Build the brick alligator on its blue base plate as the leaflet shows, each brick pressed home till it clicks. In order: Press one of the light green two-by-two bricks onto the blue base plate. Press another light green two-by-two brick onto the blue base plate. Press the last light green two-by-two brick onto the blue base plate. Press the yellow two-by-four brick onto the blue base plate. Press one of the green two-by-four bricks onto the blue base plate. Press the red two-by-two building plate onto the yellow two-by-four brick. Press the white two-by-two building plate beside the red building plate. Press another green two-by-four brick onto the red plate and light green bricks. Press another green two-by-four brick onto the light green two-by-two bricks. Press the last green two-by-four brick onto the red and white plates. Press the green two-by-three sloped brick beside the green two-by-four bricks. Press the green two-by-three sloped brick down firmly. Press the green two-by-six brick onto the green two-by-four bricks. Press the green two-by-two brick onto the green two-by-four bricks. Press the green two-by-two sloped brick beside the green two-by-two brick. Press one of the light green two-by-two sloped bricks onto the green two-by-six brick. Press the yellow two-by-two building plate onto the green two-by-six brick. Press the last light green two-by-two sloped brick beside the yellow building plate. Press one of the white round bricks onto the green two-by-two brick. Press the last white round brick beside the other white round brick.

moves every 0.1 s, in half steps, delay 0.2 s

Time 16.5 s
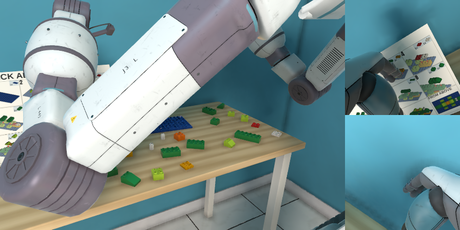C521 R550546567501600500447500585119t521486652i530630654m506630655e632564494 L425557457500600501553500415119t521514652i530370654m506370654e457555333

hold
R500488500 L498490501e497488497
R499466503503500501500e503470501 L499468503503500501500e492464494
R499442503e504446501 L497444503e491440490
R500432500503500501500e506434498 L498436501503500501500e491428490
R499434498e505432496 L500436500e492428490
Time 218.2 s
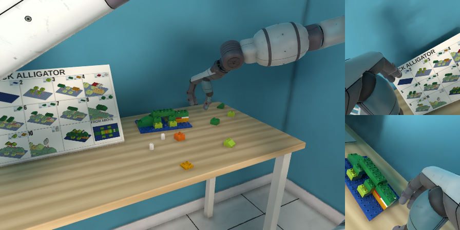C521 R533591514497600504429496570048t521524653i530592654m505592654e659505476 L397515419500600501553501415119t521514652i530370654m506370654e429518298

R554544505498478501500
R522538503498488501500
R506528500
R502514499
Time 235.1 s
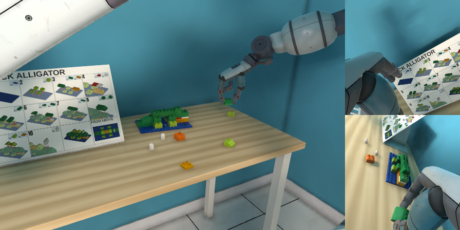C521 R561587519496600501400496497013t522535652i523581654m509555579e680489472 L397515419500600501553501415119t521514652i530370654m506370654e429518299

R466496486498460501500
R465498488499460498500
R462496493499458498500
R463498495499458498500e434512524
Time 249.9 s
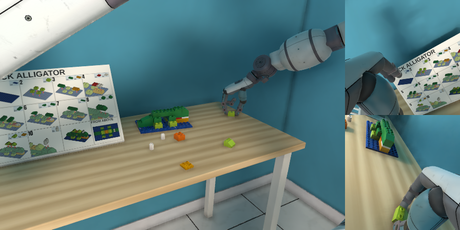C521 R572609540496600501403496523014t522533653i523580655m509555592e673499473 L397515419500600501553501415119t521514652i530370654m506370654e429518299

R500494500t503526492m500500496
R500484500m500500496
R498460501500504500500m500500496
R494440502500508500500e519456506
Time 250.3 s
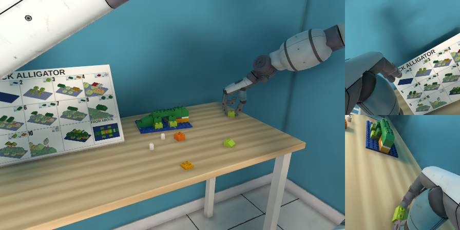C521 R572608540496600501403496523012t521535653i524580655m509555586e673499473 L397515419500600501553501415119t521514652i530370654m506370654e429518299

R474420504500518500500m500500496
R452412507500528500500
R425416510498532501500e483464520
R411430512498532501500t504526492m500501498e468494519
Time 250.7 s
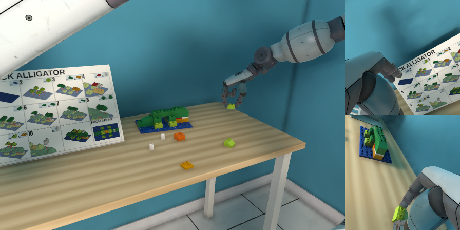C521 R570597541496600501405496530012t521535653i524580655m509555581e676491474 L397515419500600501553501415119t521514652i530370654m506370654e429518299

R398446510498534501500
R391456508500536500500
R386462497502536499500
R383472484502534499500
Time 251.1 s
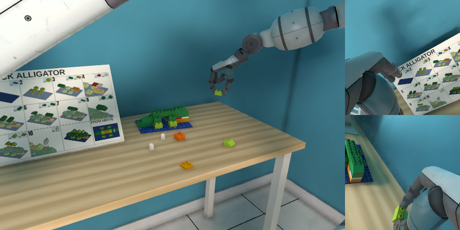C521 R556584542497600501412496548013t521535653i524580655m509555579e670487478 L397515419500600501553501415119t521514652i530370654m506370654e429518299

R386482466500534500500
R390490454500536500500e418540512
R397500437502536499500e416542506
R404510426502534499500e414546501
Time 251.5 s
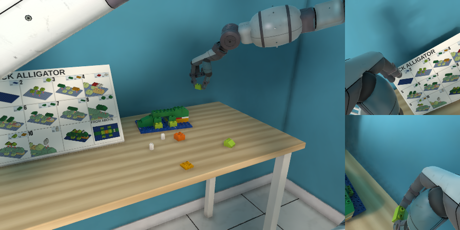C521 R530576540497600502429497570013t521535653i524580655m509556578e654493482 L397515419500600501553501415119t521514652i530370654m506370654e429518299

R414520417500534500500e414552494
R421530414499534498500e413554491
R437546422501532497500e417556485
R450556438501528497500e429554481
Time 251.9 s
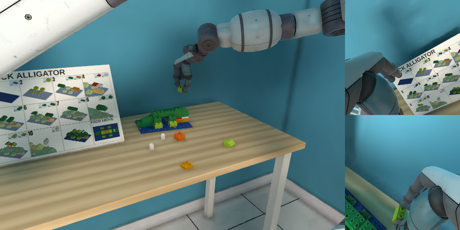C521 R510577526497600503449496586013t521535653i524580655m509556578e638502483 L397515419500600501553501415119t521514652i530370654m506370654e429518299

R471558463499520498500e451542480
R488548483500512500500t505526492e472528486
R499528496
R503516497
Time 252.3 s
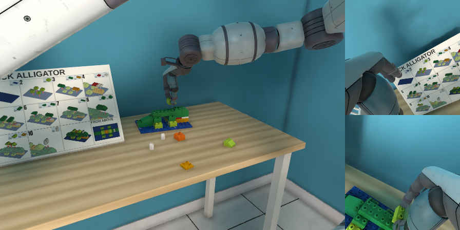C521 R500585514499600504465496594013t521535653i524580655m509556578e623513479 L397515419500600501553501415119t521514652i530370654m506370654e429518299

hold
R500500500
hold
R500502500
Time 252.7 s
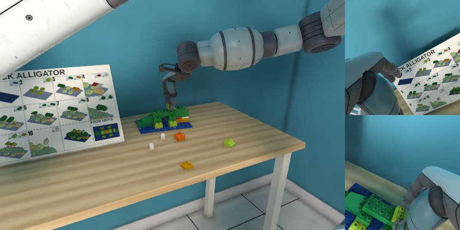C521 R500591513498600504469496595013t523535653i524580655m509556578e622514478 L397515419500600501553501415119t521514652i530370654m506370654e429518299

hold
R497500503499502496500
R493500504496504495500
R492502502
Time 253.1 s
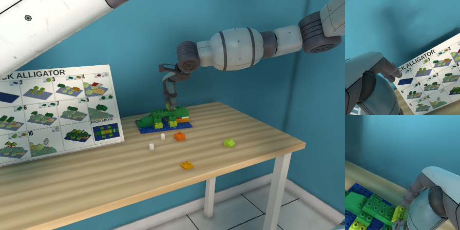C521 R499591513499600504468496595013t523535653i524580655m509556578e622514478 L397515419500600501553501415119t521514652i530370654m506370654e429518299

R496504499499502498500
R500506500
R500504500
R502504499
